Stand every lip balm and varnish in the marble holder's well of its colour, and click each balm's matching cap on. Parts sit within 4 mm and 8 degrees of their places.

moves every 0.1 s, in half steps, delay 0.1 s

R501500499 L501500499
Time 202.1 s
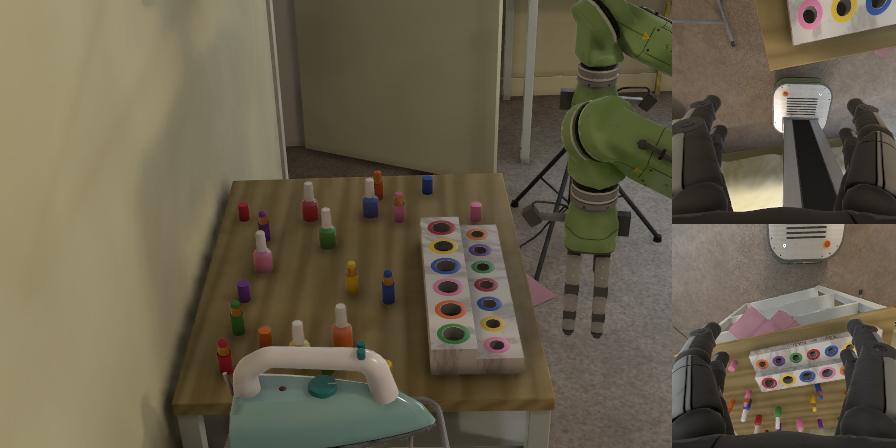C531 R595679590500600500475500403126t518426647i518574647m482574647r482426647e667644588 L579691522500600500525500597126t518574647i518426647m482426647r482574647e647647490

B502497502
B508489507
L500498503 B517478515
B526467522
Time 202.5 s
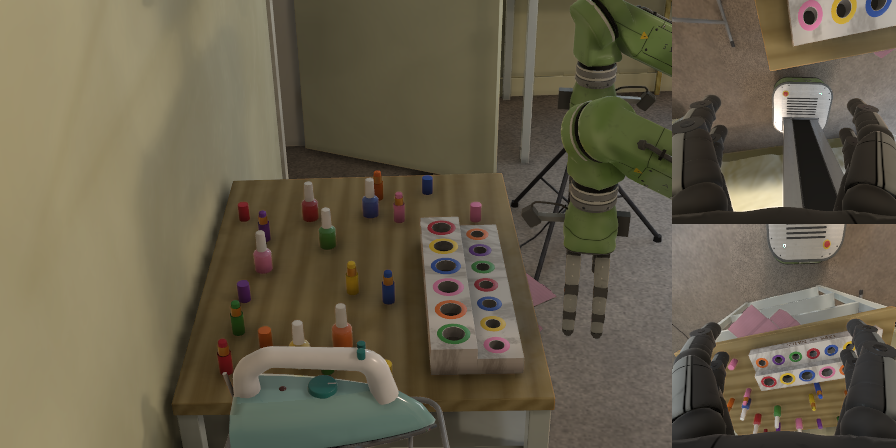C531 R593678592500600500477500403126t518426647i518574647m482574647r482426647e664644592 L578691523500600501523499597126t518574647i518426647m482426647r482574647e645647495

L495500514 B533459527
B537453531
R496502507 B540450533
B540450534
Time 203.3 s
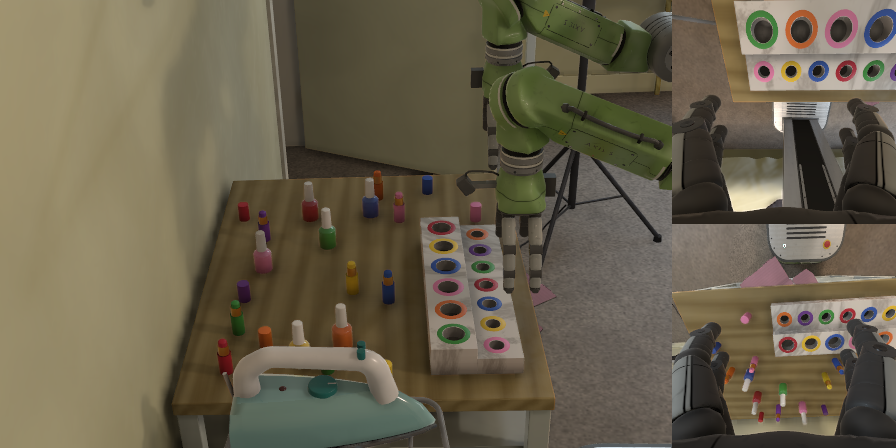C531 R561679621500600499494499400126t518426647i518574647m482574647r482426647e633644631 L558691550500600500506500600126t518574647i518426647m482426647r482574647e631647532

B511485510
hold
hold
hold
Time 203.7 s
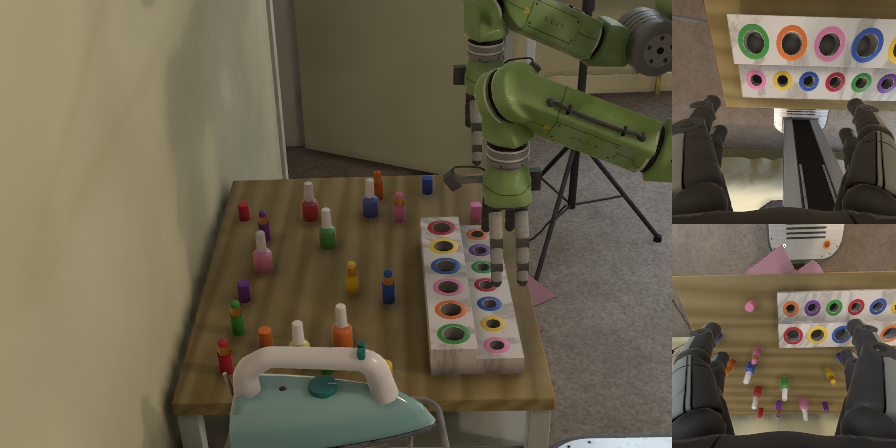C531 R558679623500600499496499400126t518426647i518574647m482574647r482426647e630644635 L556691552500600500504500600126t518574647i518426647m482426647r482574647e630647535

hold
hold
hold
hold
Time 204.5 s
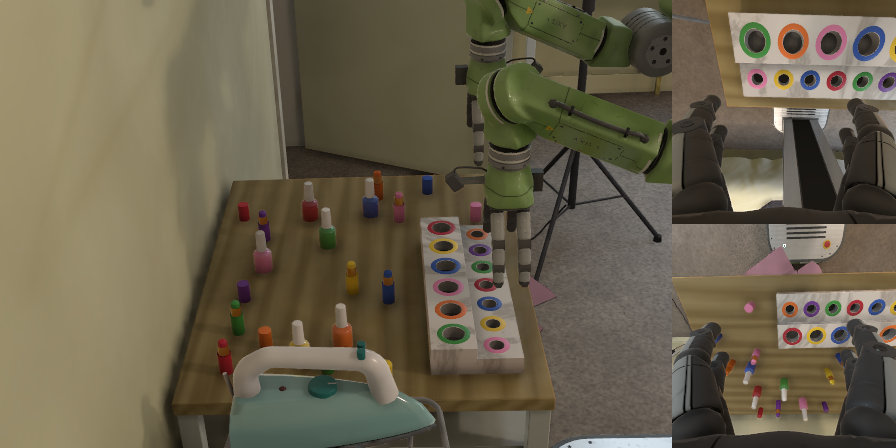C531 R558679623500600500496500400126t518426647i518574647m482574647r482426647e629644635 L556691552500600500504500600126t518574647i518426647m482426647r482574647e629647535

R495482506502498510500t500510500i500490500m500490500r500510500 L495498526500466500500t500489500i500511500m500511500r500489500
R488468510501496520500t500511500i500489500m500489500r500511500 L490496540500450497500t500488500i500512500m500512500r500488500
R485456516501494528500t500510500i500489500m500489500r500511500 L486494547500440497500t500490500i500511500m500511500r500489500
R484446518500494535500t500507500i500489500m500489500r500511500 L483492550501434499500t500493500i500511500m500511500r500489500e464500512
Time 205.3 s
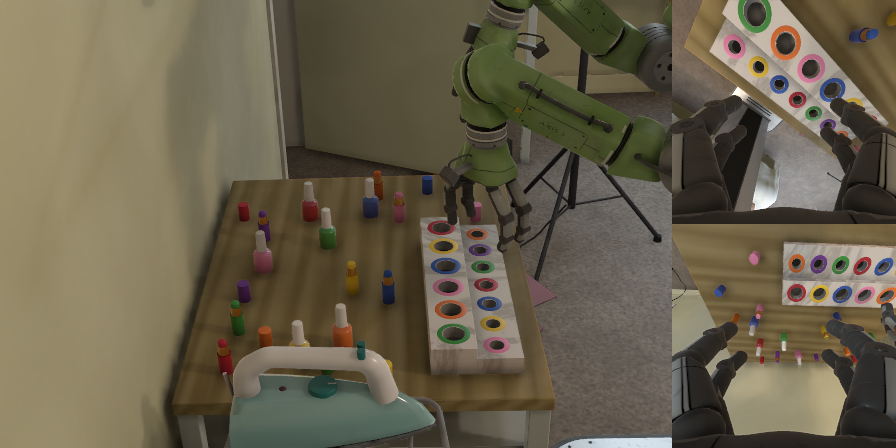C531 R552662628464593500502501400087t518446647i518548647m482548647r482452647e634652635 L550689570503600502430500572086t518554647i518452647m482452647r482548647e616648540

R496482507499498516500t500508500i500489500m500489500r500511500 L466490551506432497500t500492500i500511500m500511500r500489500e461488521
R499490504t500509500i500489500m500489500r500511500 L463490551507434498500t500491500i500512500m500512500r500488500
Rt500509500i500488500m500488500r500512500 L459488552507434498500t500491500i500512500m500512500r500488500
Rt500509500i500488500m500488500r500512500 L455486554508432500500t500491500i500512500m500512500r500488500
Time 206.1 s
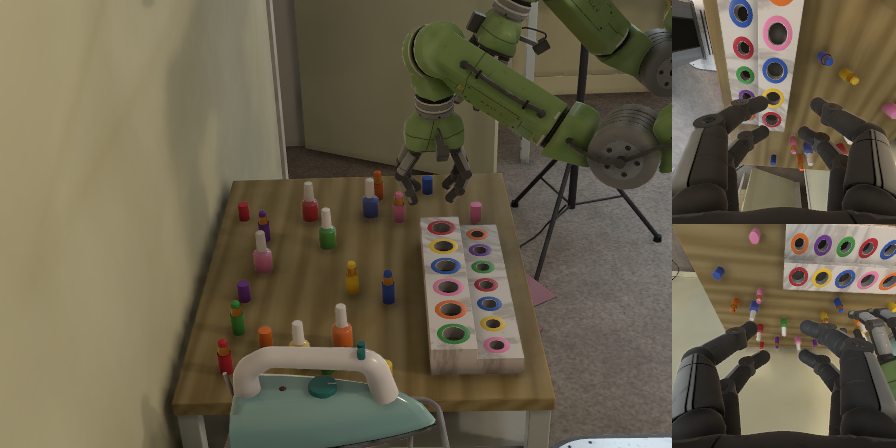C531 R551660629457590499503500400036t518470647i518522647m482522647r482478647e635654635 L529683594498599515401500483037t518530647i518478647m482478647r482522647e594650552

Rt500503499i500494498m500494498r500506498 L424474560514438505500t500497499i500506498m500506498r500494498
Rt500510497i500481494m500481494r500519494 L423472559514440508500t500489496i500519493m500519493r500481493
Rt500503500i500500501m500500501r500500501 L423472559513440509500t500496500i500501500m500501500r500499500
Rt500503501 L424472558513440512500t500491498i500507498m500507498r500493498
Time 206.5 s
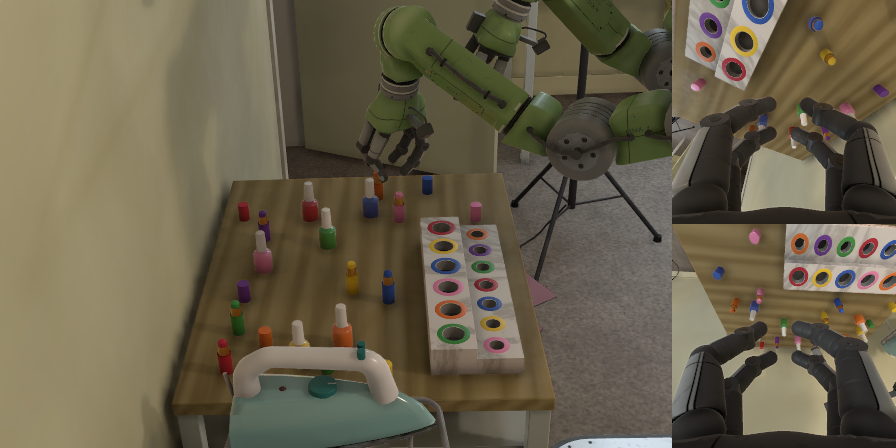C531 R551660629457590499503500400015t518480645i518511644m482511644r482489644e635654635 L512678607486597520418500443014t518519645i518489643m482489643r482511643e582648560

Rt500499501i500505502m500505502r500495502 L425474559513440512500t500501502i500490503m500490503r500510503
Rt500501501i500504501m500504501r500496501 L427474558512440514500i500493502m500493502r500507502
L428474559509440514500
Rr500497500 L431474556508444515500
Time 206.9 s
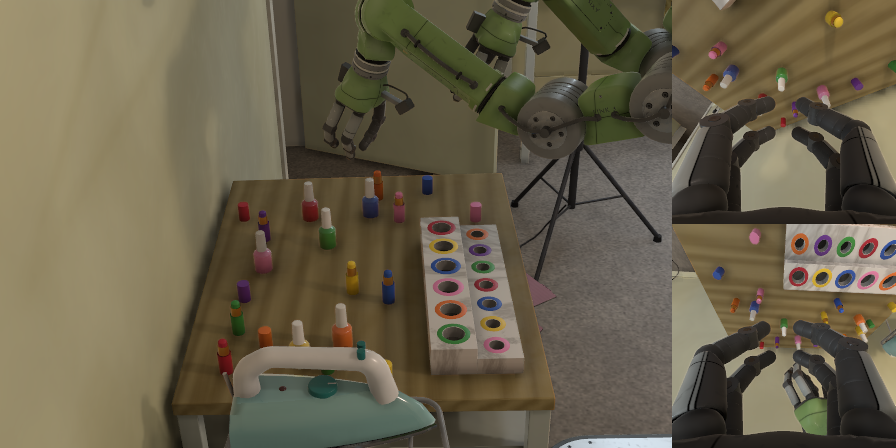C531 R551660629457590499503500400023t518480647i518519647m482519647r482481647e636654635 L495673619470594517450500414023t518520647i518481646m482481646r482519646e574642569

Ri500502500m500502500 L438476552506448514500
Rr500499500 L454482537505460513500
L472488524502474510500
L489494509500488506500
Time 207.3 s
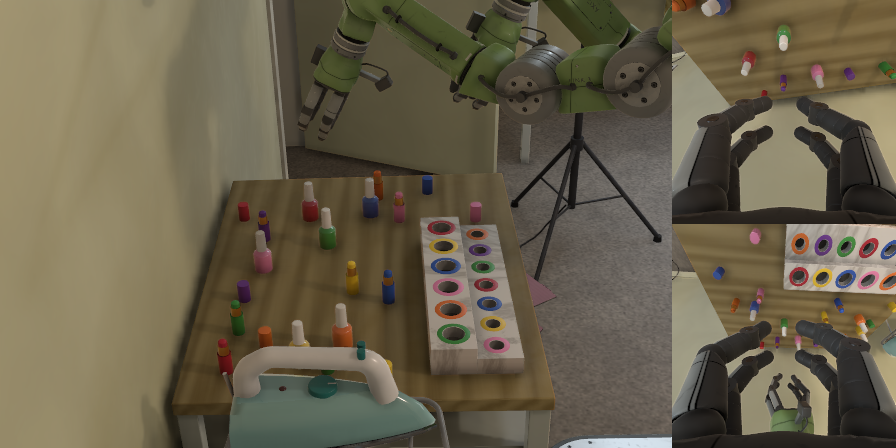C531 R551660629457591499503500400024t518480647i518520647m482520647r482480646e636654635 L485669628460591509477500403024t518520647i518480647m482480647r482520647e570634578

L497496500
L501500496501500501500
hold
hold
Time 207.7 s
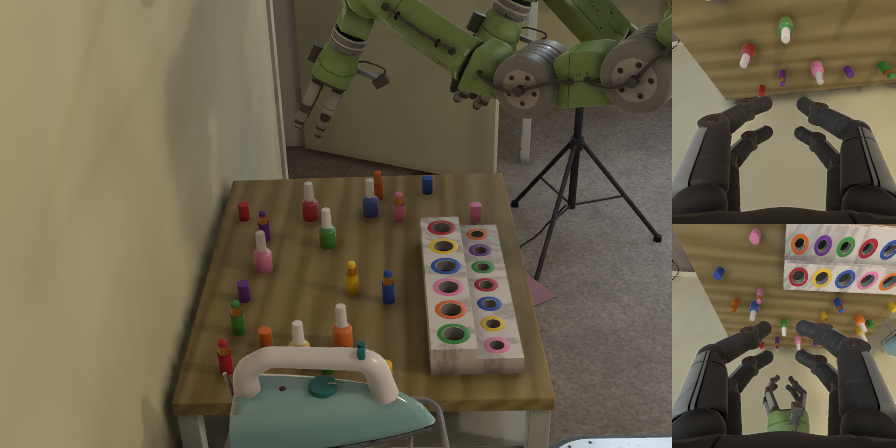C531 R551660629457590499503500400024t518480647i518520647m482520647r482480647e636654635 L484669628458590509478500402024t518520647i518480647m482480647r482520647e570634578

hold
hold
L504498496
hold
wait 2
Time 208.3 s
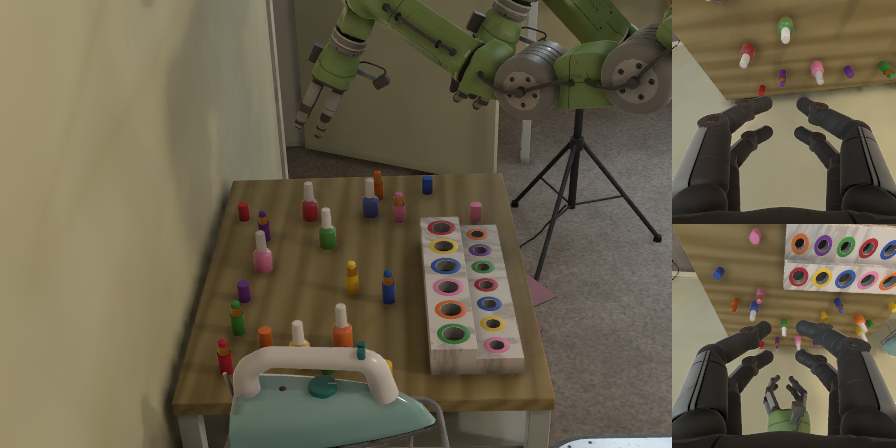C531 R551660629457590499503500400024t518480647i518520647m482520647r482480647e636654635 L484669628458590509478500402024t518520647i518480647m482480647r482520647e570634578

L503498497
R503500497
R503502497 L503500497
R503510497e497514500 L503508497e499508501
R503522497e496528499 L503522497e499524501
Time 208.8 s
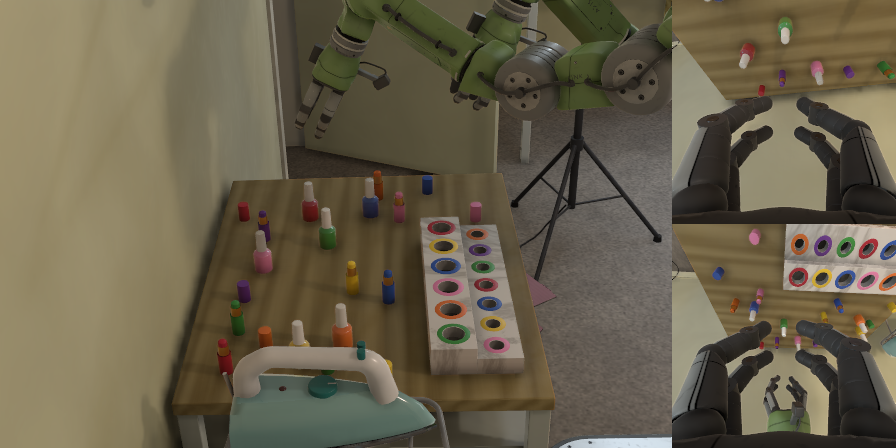C531 R551661629457590499503500400024t518480647i518520647m482520647r482480647e636655635 L484670628458590509478500402024t518520647i518480647m482480647r482520647e570635578

R503536497e497540500 L503538497e499538501
R501548499e500546500 L501546499e499544501
R501558499e503554500 L501556499e500548500
R501554499e500554500 L501552499e500548500
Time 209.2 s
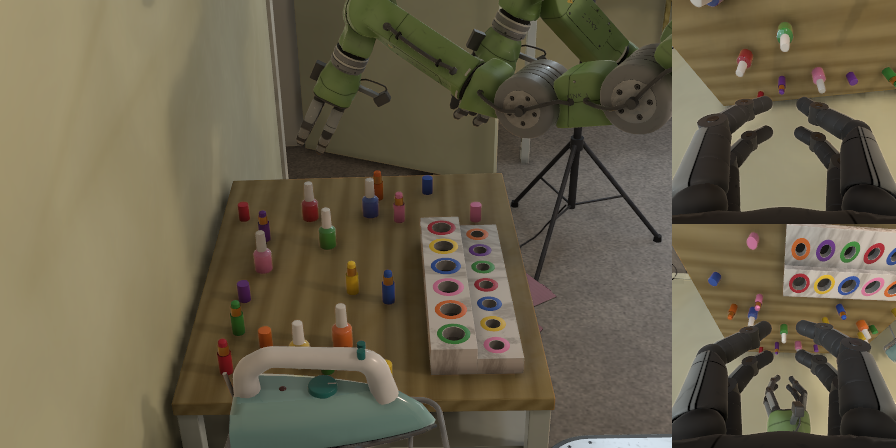C531 R551671629457590499503500400024t518480647i518520647m482520647r482480647e636664635 L484680628458590509478500402024t518520647i518480647m482480647r482520647e570644578

R503548497e500550500 L503548497e499548501
R503544497e499546499 L503542497e499546501
R503544497e499546499 L503544497e499546501
R503544497e497546500 L501542499e499544501
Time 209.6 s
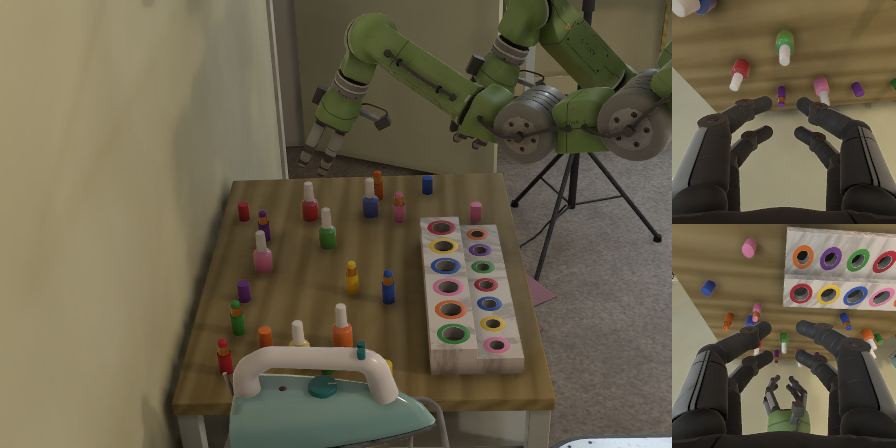C531 R551681628457590499503500400024t518480647i518520647m482520647r482480647e636675635 L484690628458590509478500402024t518520647i518480647m482480647r482520647e570654578

R503544497e499546499 L501544499e499544501
R501544499e499546499 L501544499e499544501
R501544499e499546499 L503544497e499544501
R501542499e497544500 L503542497e499544501
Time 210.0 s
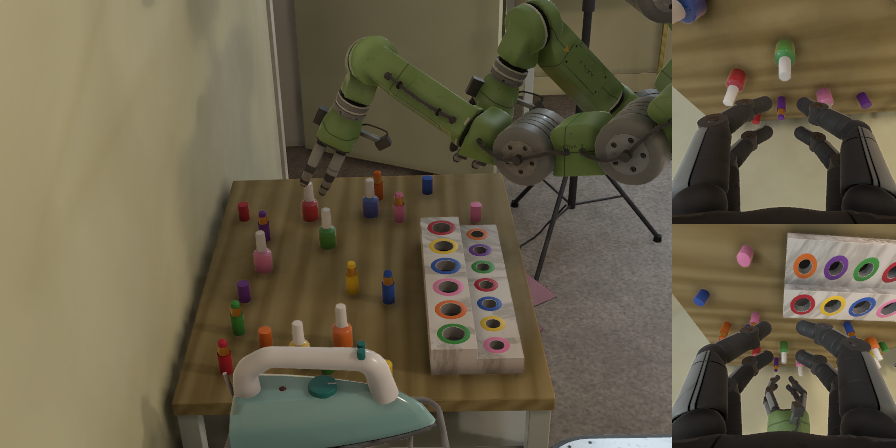C531 R551691629457590499503500400024t518480647i518520647m482520647r482480647e636684635 L484700628458590509478500402024t518520647i518480647m482480647r482520647e570664578

R503538497e497542500 L503538497e499542501
R503534497e497538500 L501532499e497538503
R501522499e496528499 L501520499e496528502
R501510499 L503508497e497516503
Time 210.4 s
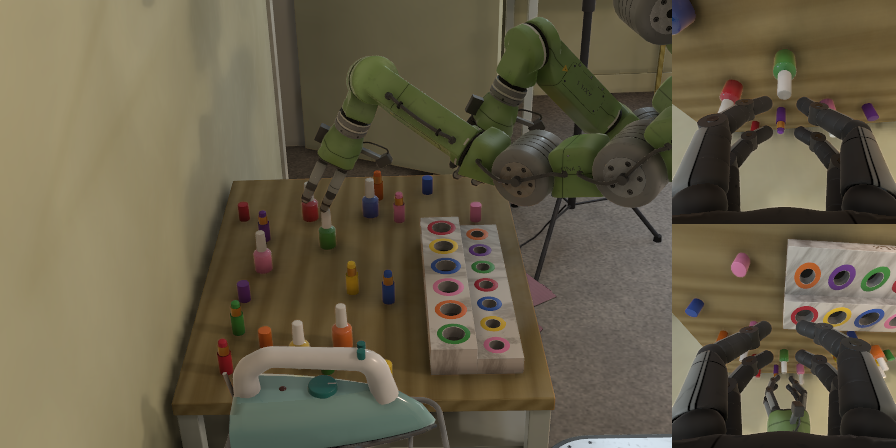C531 R551698628457590499503500400024t518480647i518520647m482520647r482480647e635692635 L484707628458590509478500402024t518520647i518480647m482480647r482520647e570672578

L503500497e499504501
hold
hold
hold
L499508499
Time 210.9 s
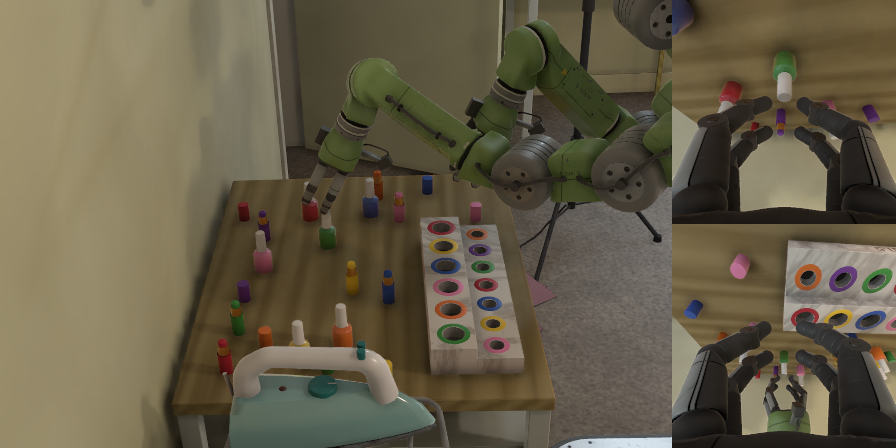C531 R551698628457590499503500400024t518480647i518520647m482520647r482480647e635692635 L484707628458590509478500402024t518520647i518480647m482480647r482520647e570673578

L494514500
L496518499
L500518497500500500500
L503520497
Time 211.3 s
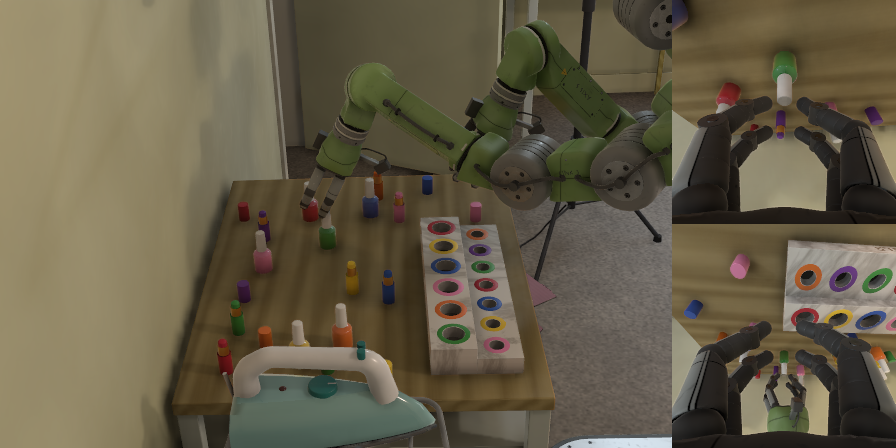C531 R551698628457591499503500400024t518480647i518520647m482520647r482480647e635692635 L483710628458590509478500402024t518520647i518480647m482480647r482520647e570673578

L501518499
hold
hold
hold
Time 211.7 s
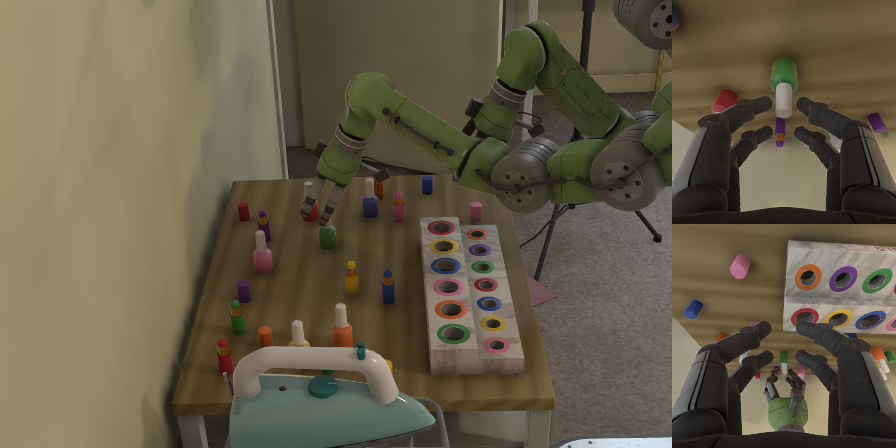C531 R551698628457590499503500400024t518480647i518520647m482520647r482480647e635692635 L483713628458590509478500402024t518520647i518480647m482480647r482520647e570674578

L504500498
Lt500497500i500503500m500503500r500497500
Lt500495500i500505500m500505500r500495500
L501500499t500495500i500505500m500505500r500495500
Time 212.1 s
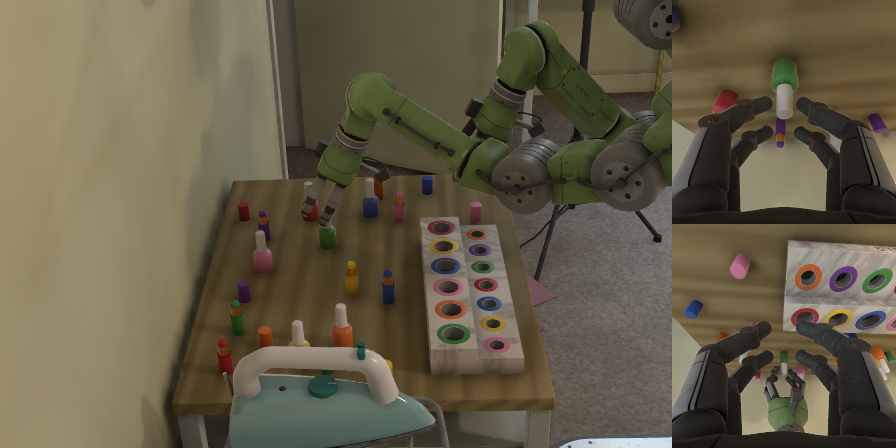C531 R551698628457590499503500400024t518480647i518520647m482520647r482480647e635692635 L483713628458590509478500402020t518518647i518482647m482482647r482518647e570674578

Lt500495500i500505500m500505500r500495500
L503500497t500495500i500505500m500505500r500495500
Lt500496498i500506498m500506498r500494498
Lt500489495i500517492m500515493r500485493
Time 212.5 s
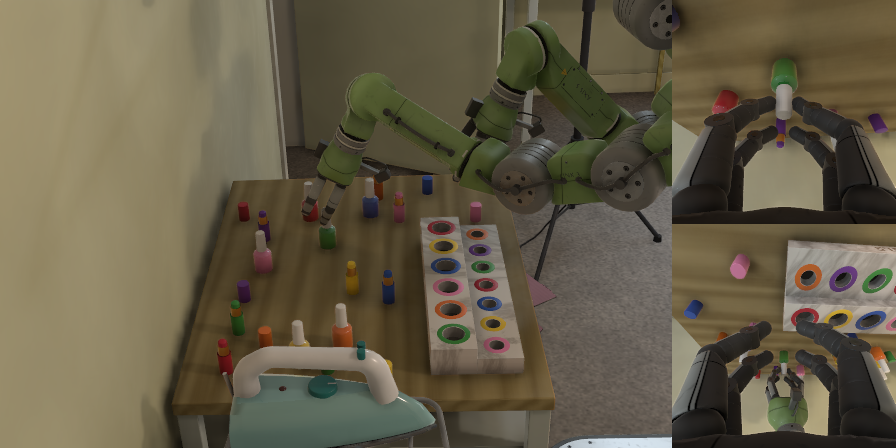C531 R551698628457590499503500400024t518480647i518520647m482520647r482480647e635692635 L483713628458590509478500402013t518514647i518485647m482488646r482512646e570674577

Lt500482491i500527486m500523487r500477487
Lt500482491i500526486m500520489r500480489
Lt500481490i500527486m500518490r500482490
L503496497
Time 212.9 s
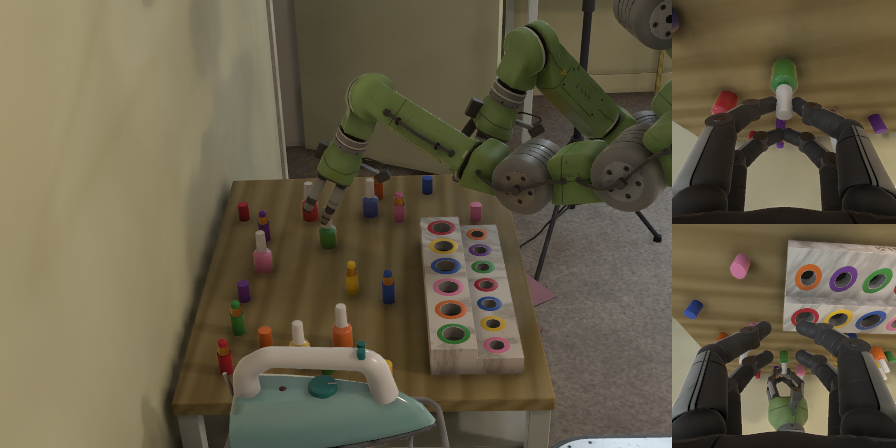C531 R551698628457591499503500400024t518480647i518520647m482520647r482480647e635692635 L483714628458590509478500402011t518513646i518486646m482495643r482505643e570674577

L508482488
L516466474t500482491
L528454450500498500500
R500498497 L542450429
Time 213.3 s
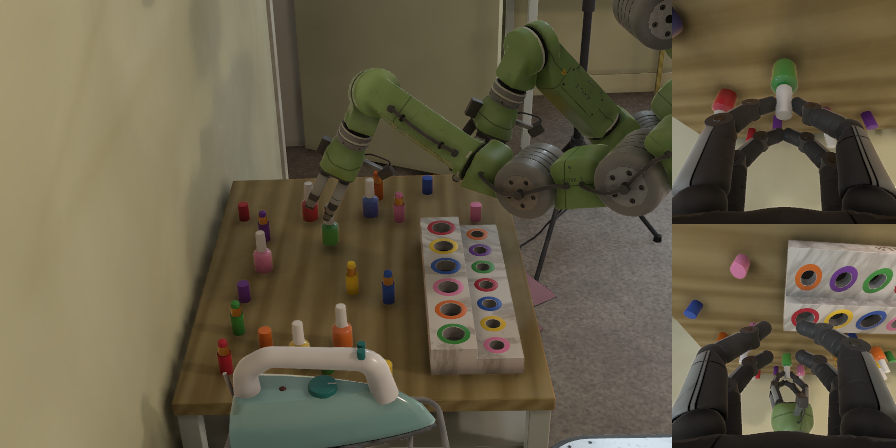C531 R551698629458591499503500400024t518480647i518520647m482520647r482480647e635692635 L486708623458590509479500402010t518513646i518486646m482495643r482505643e572677575

R481500494 L547450418
R456500489500498500500 L548452414
R426502483500496500500 L550458412
R405504479499494501500 L548462411
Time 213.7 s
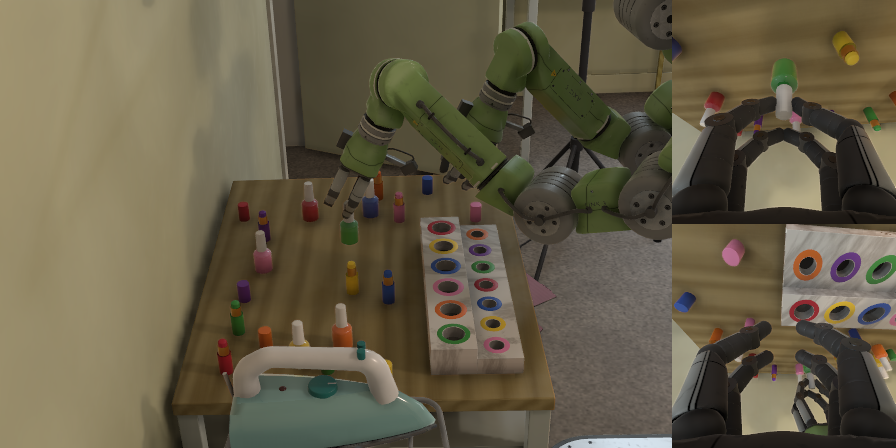C531 R542699627458591498505500400024t518480647i518520647m482520647r482480647e626692634 L496698606458590509479500402010t518513646i518486646m482495643r482505643e578683565

R395504478499494501500 L549466409
R392502478500494503500 L552472409499498499500
R393502477500494503500 L554480408
R396504476500494503500 L555488406
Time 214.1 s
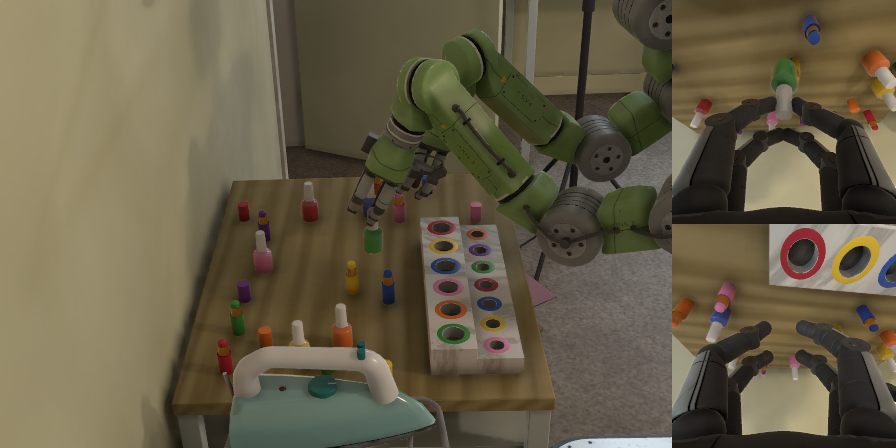C531 R519700622458591496509500400024t518480647i518520647m482520647r482480647e606691632 L507693587458590509479500402010t518513646i518486646m482495643r482505643e586687556

R395502478500494503500 L555494406
R395502478500494503500 L555498406
R395502478500494503500 L554502405
R393504479500494503500 L554506405499498499500
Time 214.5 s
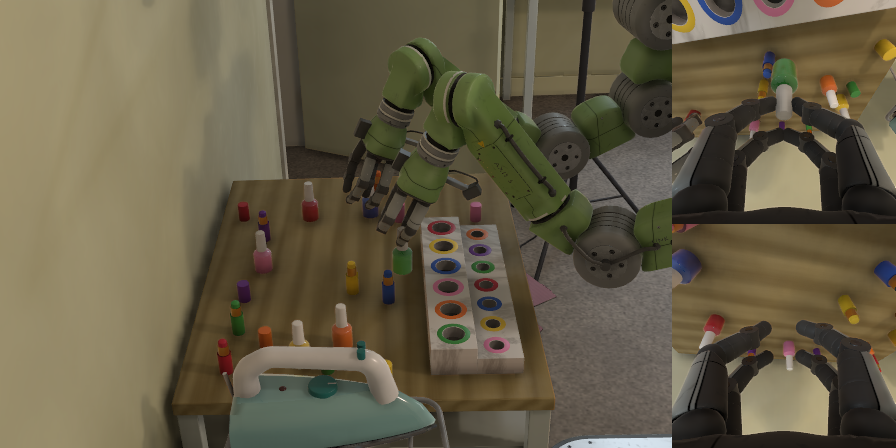C531 R497701618459591494513500401024t518480647i518520647m482520647r482480647e587687629 L518692568457590509479500402010t518513646i518486646m482495643r482505643e597690545

R393504479500494503500 L555508406
R393504479500494503500 L554512408
R395502478500494503500 L550518415
R396504479499494504500e456472494 L544522426e574484479
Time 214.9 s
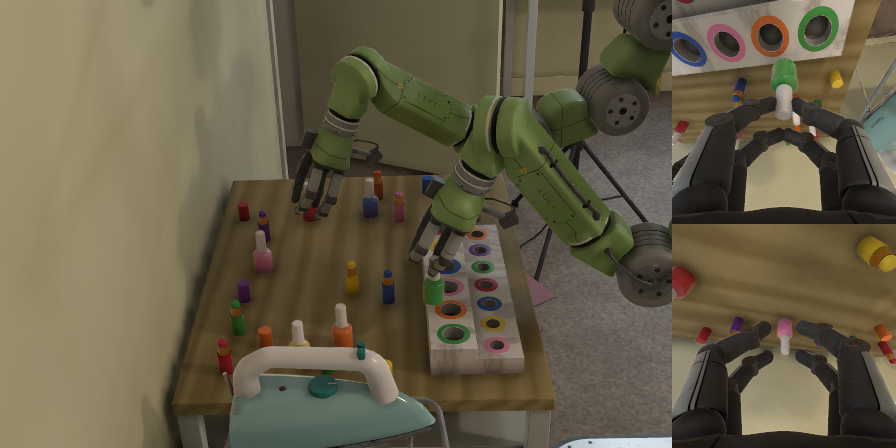C531 R474702613459591493518500402024t518480647i518520647m482520647r482480647e570677627 L528695549457590509480500402010t518513646i518486646m482495643r482505643e610693538

R400508481499494504500 L532526448
R412512483499494501500 L518522473499498499500
R437516488 L508514488
R466520495500498503500 L503506497
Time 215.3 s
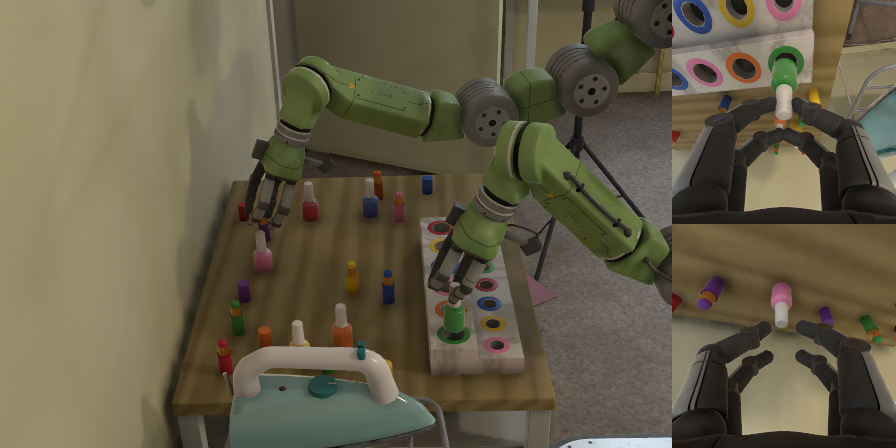C531 R456705610460591491521500402024t518480647i518520647m482520647r482480647e557665625 L533700541458590508481500402010t518513646i518486646m482495643r482505643e619692536

R487512499
hold
R503498500
hold
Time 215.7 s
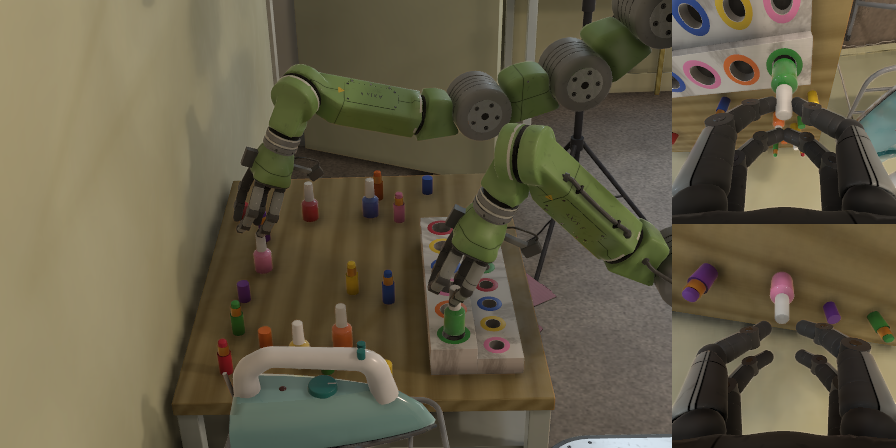C531 R454707609459591491522500402024t518480647i518520647m482520647r482480647e556664625 L533700541458591508481500402010t518513646i518486646m482495643r482505643e619692536

Re503492500
hold
hold
L500498503
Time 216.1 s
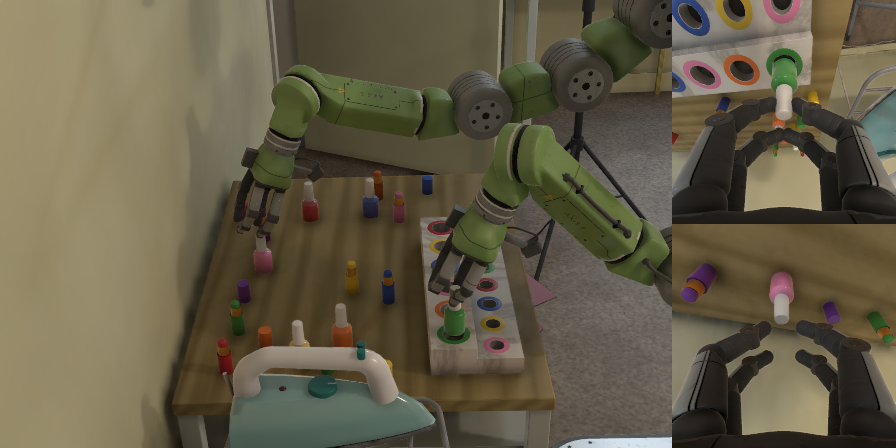C531 R454707609459591491522500402024t518480647i518520647m482520647r482480647e556664625 L532700541458591508481500402010t518513646i518486646m482495643r482505643e619692536

hold
hold
hold
R504500501 L503500500
R504504504 L503502500
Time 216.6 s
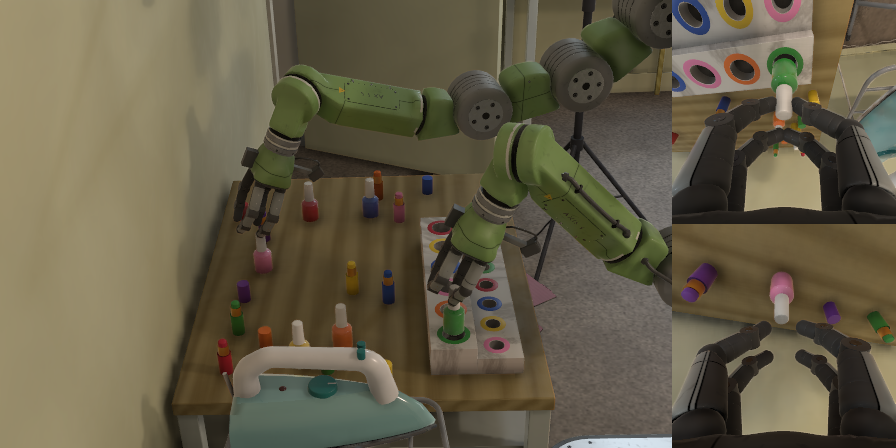C531 R454707609459591491522500402024t518480647i518520647m482520647r482480647e556664625 L532700542458591508481500402010t518513646i518486646m482495643r482505643e618692536

R504508504 L503506500
R503510503 L503508500
R503510503 L503510500
R501508501 L503510500
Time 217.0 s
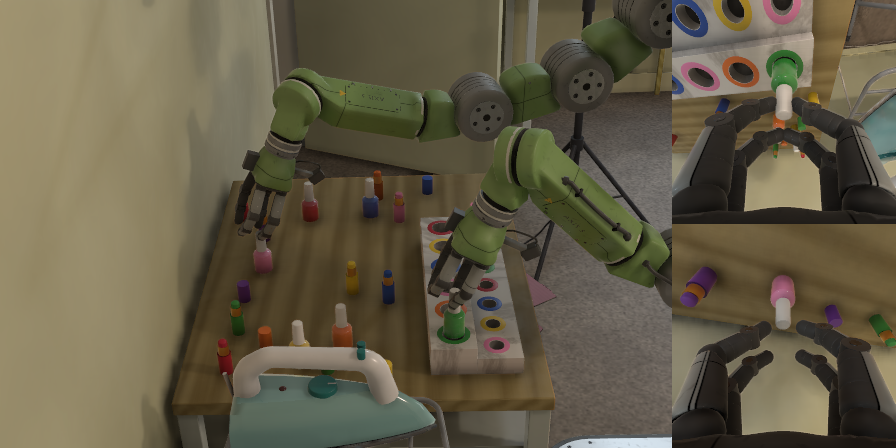C531 R454709610458591491522500402024t518480647i518520647m482520647r482480647e556665625 L532702542458591508481500402010t518513646i518486646m482495643r482505643e619693536

R503508500 L501510501
R503508500 L501510501
R504508501 L501510501
R504508501 L503510500
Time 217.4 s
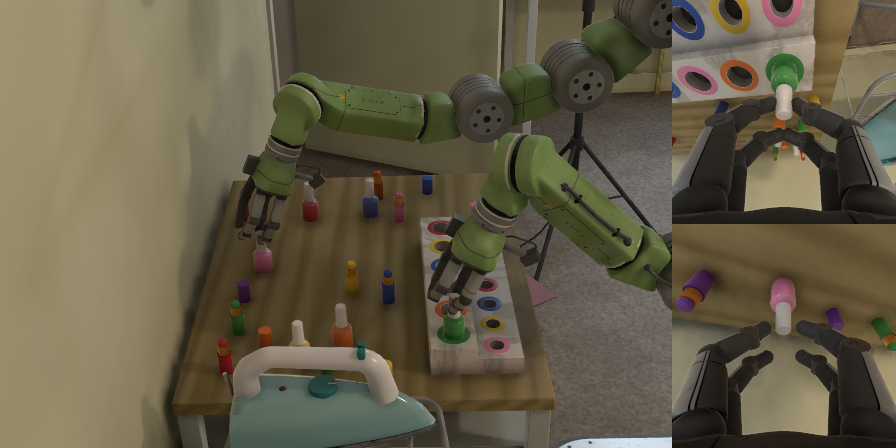C531 R454711610459591491522500402024t518480647i518520647m482520647r482480647e557666625 L532704542458591508481500402010t518513646i518486646m482495643r482505643e620694536

R503508500 L503510500
R503506500 L503508500
R501502501 L503506500
hold
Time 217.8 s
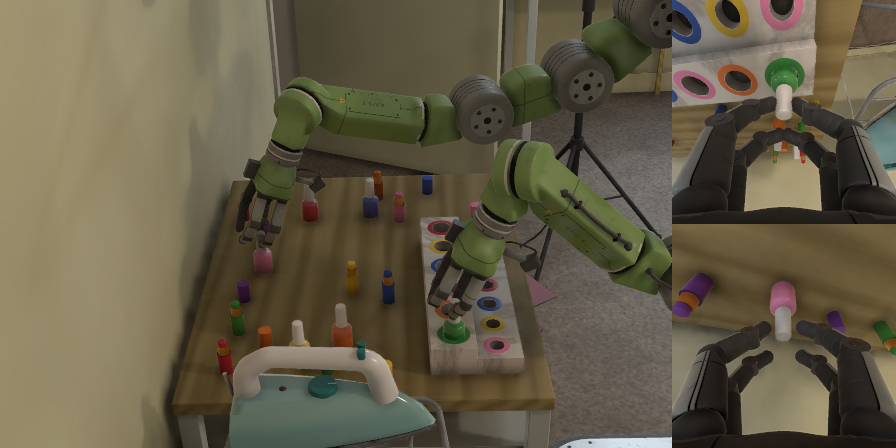C531 R455713610459591491522500402024t518480647i518520647m482520647r482480647e557666625 L532706541458591508481500402010t518513646i518486646m482495643r482505643e621695536

hold
L501498501
R503498500
hold
R504498501
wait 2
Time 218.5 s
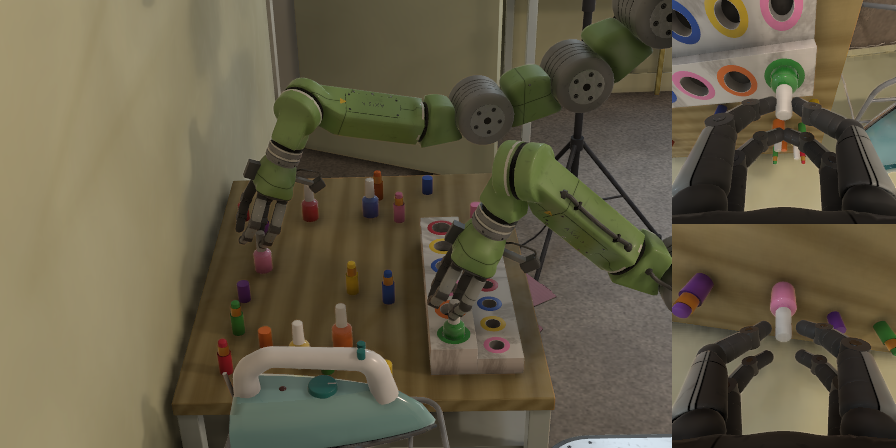C531 R455713610459591491522500402024t518480647i518520647m482520647r482480647e557666625 L532706542458591508481500402010t518513646i518486646m482495643r482505643e621695536

R501496501
hold
Rt500504500i500497500m500497500r500503500 Lt500487495i500520491m500513494r500487494
R503500500t500505500i500495500m500495500r500505500 L503500500t500496499i500506498m500504499r500496499
Rt500505500r500505500 Lt500501500i500499500m500499500r500501500
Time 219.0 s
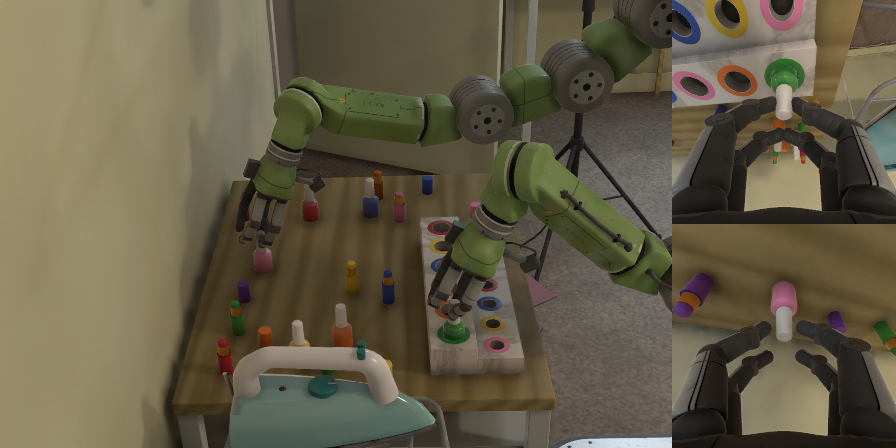C531 R454713610458591491522500402021t518482647i518519647m482519647r482481647e557666625 L532706542458591508481500402011t518513646i518486646m482495643r482505643e621695536

R501500499t500505500i500495500m500495500r500505500 L503502500m500499500r500501500
Rt500505500i500495500m500495500r500505500 Lt500502499i500499499m500498499r500502499
Rt500501500i500499500m500498500r500502500 Lt500502500i500498500m500498500r500502500
Rt500508496i500488495m500490495r500511495 L500498500t500506500i500494500m500492501r500508501
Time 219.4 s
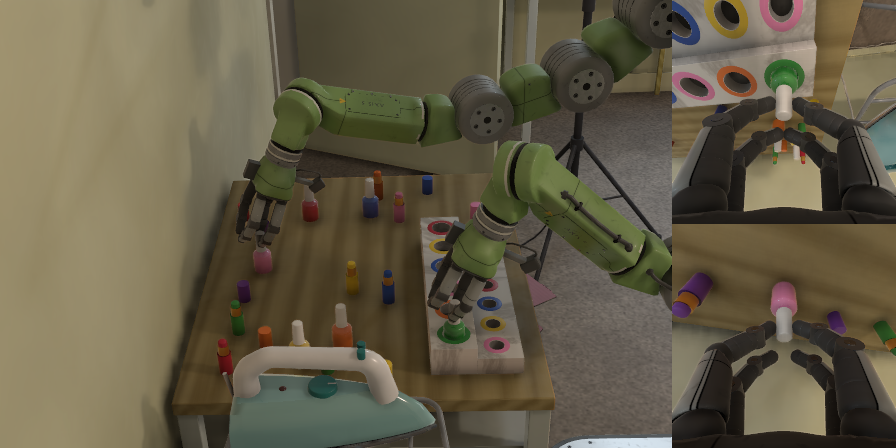C531 R454713610458590491522500402013t518486647i518516647m482514647r482487647e557666625 L532707541458591508481500402015t518515646i518484646m482492643r482508643e621695536

Rt500515492i500478489m500481490r500519490 L493486502501500501500t500506500i500493500m500490502r500510502
Rt500518491i500474487m500478488r500522488 L480476501i500496501m500490503r500510503
Rt500518491i500473487m500483491r500517491 L456478500500498503500t500502500m500493502r500507502
R504494501t500518491i500472486m500482491r500518491 L435488499500496503500m500495502r500505502
